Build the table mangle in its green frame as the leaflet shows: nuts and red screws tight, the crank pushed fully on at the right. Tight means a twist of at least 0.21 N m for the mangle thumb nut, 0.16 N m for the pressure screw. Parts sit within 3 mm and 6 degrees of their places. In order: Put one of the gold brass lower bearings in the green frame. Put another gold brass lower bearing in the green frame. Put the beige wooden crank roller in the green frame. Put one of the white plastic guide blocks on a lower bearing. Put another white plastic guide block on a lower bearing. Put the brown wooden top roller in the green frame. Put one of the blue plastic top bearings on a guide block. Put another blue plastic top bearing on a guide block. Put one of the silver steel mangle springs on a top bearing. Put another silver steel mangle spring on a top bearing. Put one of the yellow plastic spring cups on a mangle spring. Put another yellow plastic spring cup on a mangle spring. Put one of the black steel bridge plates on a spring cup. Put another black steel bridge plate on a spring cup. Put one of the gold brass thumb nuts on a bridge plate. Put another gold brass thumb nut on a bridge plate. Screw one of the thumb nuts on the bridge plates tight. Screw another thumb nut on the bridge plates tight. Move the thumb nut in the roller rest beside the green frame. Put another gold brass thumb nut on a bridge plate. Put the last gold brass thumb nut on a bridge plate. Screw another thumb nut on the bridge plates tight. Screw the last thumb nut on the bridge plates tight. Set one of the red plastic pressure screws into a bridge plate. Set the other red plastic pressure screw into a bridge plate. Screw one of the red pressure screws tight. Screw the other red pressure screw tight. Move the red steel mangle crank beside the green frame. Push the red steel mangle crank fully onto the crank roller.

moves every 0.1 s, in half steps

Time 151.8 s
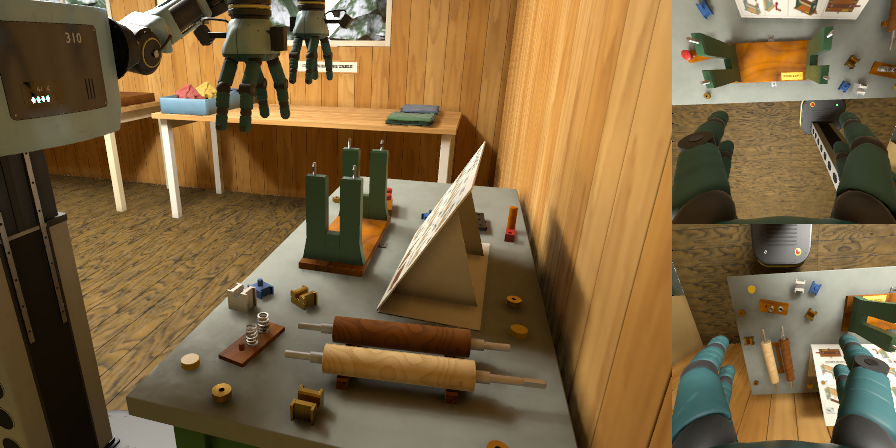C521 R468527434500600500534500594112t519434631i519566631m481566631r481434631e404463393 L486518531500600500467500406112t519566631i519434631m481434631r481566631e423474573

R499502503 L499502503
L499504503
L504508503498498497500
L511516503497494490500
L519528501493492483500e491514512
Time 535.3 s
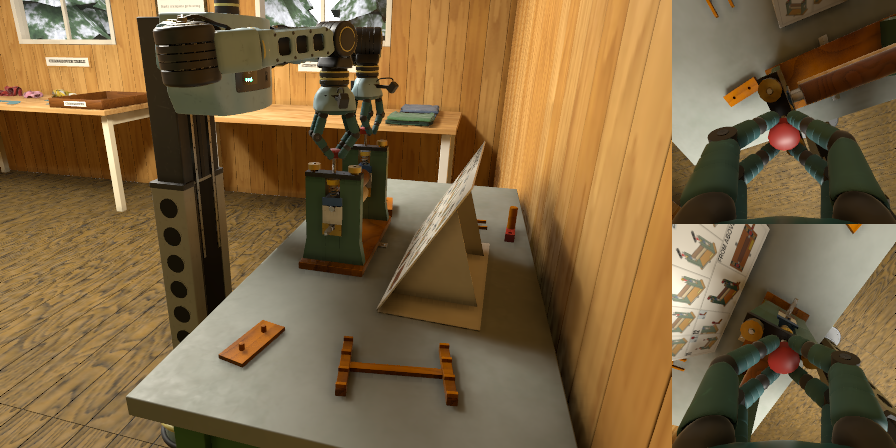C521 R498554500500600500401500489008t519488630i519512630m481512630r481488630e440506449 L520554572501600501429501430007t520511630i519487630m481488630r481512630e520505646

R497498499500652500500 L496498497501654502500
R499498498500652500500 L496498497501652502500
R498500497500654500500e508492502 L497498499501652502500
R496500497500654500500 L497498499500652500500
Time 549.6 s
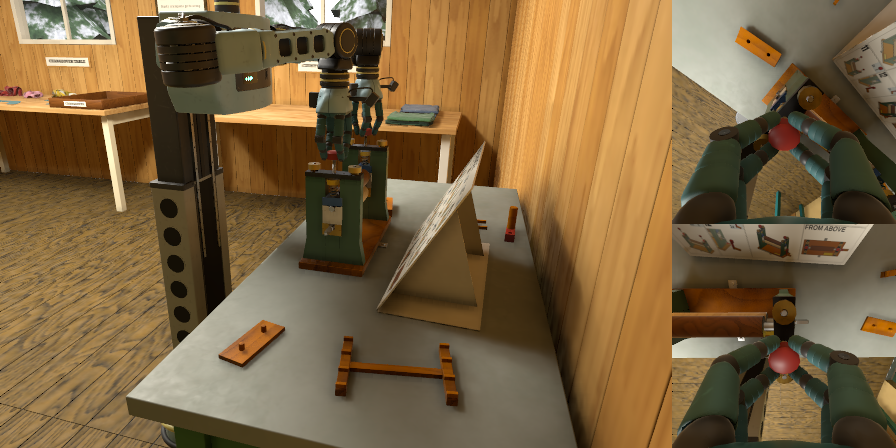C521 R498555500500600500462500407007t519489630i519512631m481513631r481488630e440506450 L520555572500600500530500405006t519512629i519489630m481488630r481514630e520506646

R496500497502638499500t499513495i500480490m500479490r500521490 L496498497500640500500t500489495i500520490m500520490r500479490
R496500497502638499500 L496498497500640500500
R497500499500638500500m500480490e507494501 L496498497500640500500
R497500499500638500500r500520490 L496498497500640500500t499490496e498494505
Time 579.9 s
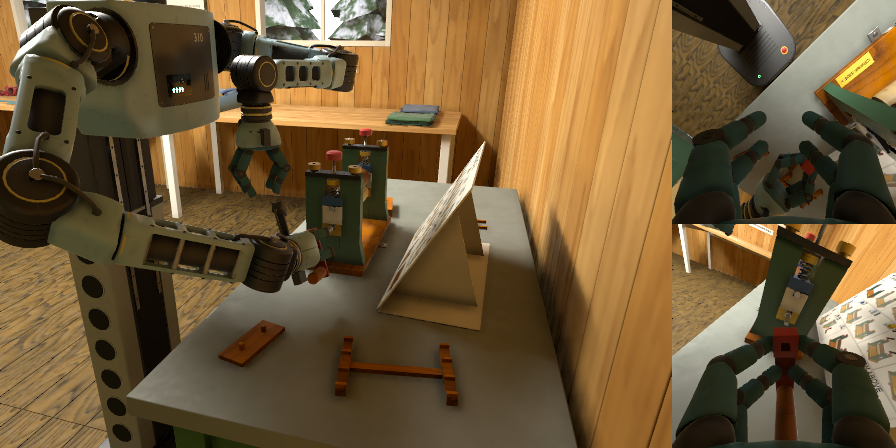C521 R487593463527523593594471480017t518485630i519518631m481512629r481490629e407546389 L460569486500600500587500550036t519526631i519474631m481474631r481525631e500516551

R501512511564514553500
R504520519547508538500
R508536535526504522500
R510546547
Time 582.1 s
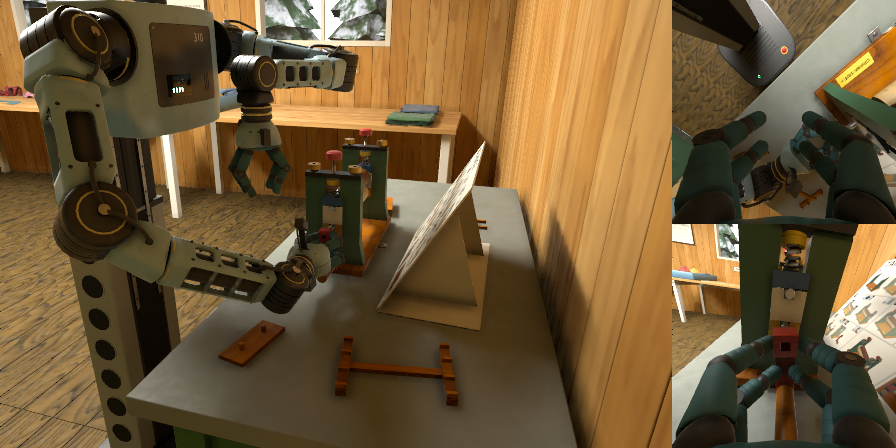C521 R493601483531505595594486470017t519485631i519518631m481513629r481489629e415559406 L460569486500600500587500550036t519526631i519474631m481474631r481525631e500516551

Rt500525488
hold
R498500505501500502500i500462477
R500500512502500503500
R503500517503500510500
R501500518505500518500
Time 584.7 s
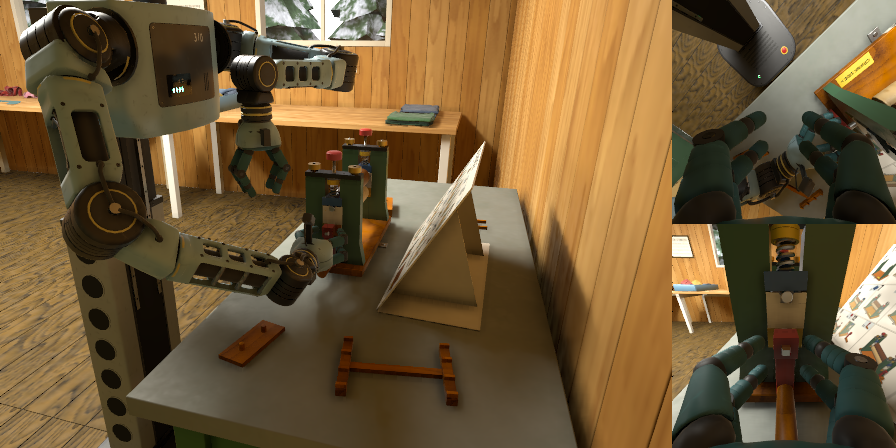C521 R494600488530505595595498470039t519473631i519528631m481526631r481474631e417560408 L460569486500600500587500550036t519526631i519474631m481474631r481525631e500516551

R498500497
R493500479
R485502458
R479500438
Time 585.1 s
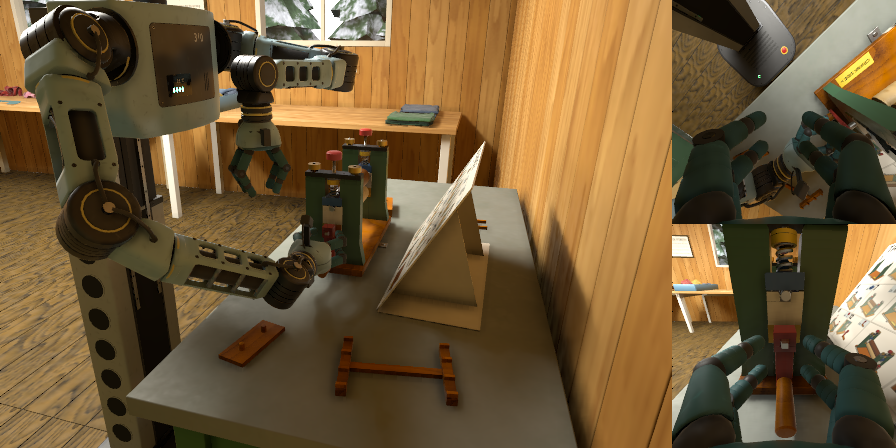C521 R493600484531505595595498469039t519473631i519528631m481527631r481473631e416559406 L460569486500600500587500550036t519526631i519474631m481474631r481525631e500516551

R477494430
R473478419
R470464411
R471458413
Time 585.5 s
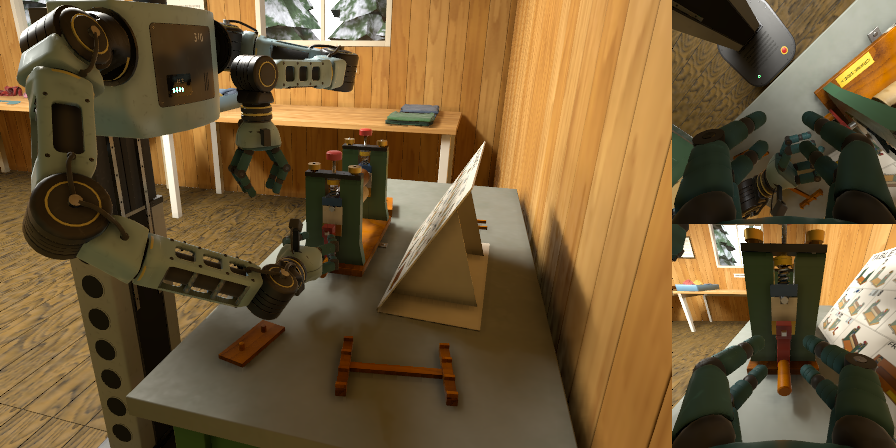C521 R489596470531506595595498469039t519473631i519528631m481527631r481473631e411555398 L460569486500600500587500550036t519526631i519474631m481474631r481525631e500516551

R474462425
R482476453
R492488477
hold
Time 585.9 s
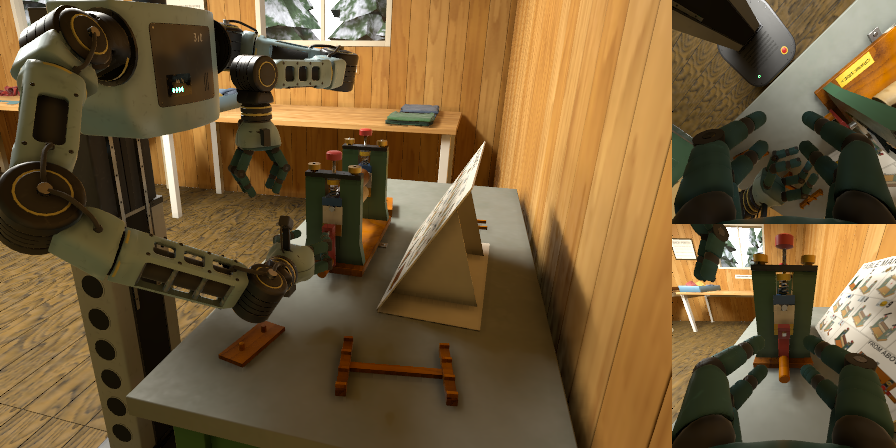C521 R486592462531505595595498470039t519473631i519528631m481527631r481473631e406550392 L460569486500600500587500550036t519526631i519474631m481474631r481525631e500516551

hold
hold
hold
hold
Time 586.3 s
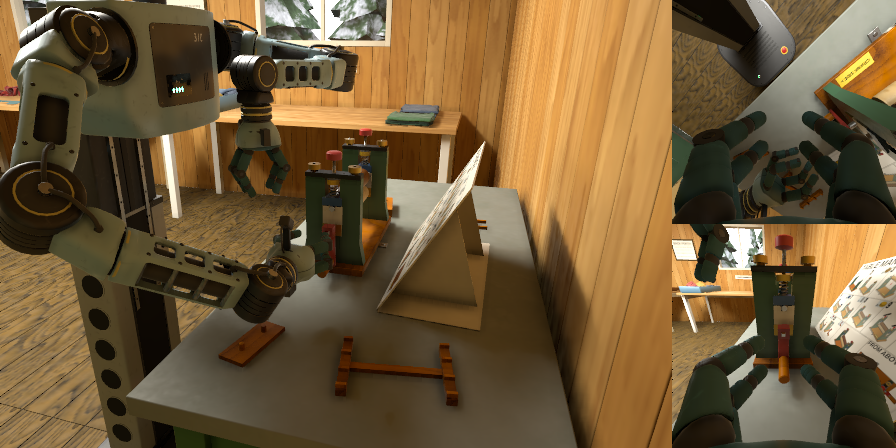C521 R486592462530505595595498470039t519473631i519528631m481527631r481473631e406550392 L460569486500600500587500550036t519526631i519474631m481474631r481525631e500516551

hold
hold
hold
hold
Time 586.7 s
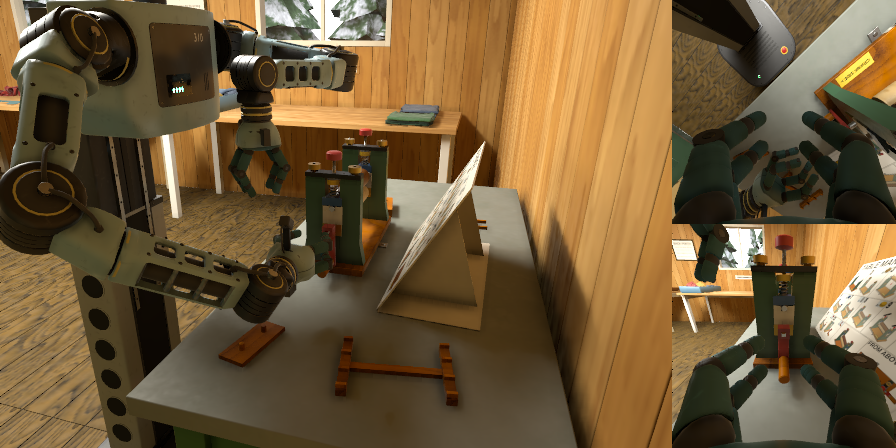C521 R486592462530505595595498470039t519473631i519528631m481527631r481473631e406550392 L460569486500600500587500550036t519526631i519474631m481474631r481525631e500516551

done
